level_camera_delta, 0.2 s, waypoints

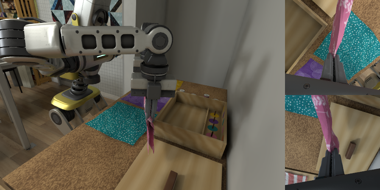R 33 248 367, 0 100 0, 100 0 2, 2. L 29 249 564, 0 100 1, -100 0 -2, 2. Base. Camera 1241, 2 44 90, 100 -5 0

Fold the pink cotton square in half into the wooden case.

R499500500500500500499 L500500500500500500498 B500500499
